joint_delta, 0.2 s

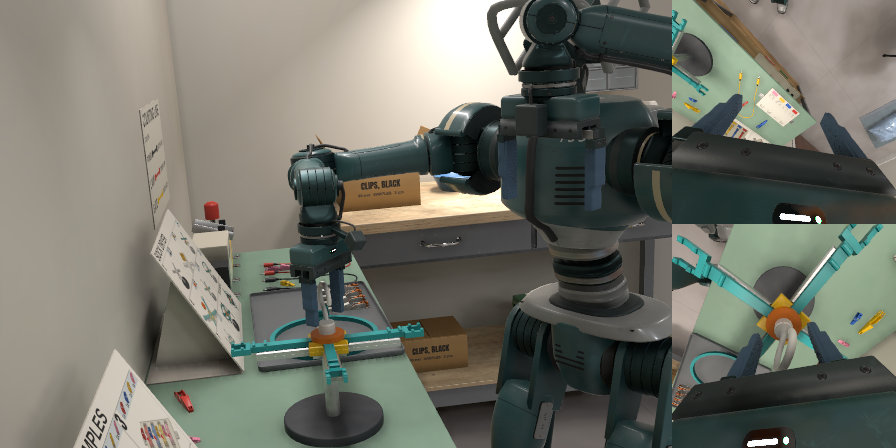R joints 85 38 -83 96 -94 94 -50, 487 -164 1040, 1 1 -100, 95 30 1, 64. L joints 131 46 -104 93 -61 105 -133, 433 238 1272, 0 0 -100, 0 100 0, 110. Torso joints 469. Base. Camera 1218 805 1476, -60 -76 -23, -77 63 -7

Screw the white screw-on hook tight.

R502499497499501500240500 L500500500499500500500500 B500500500
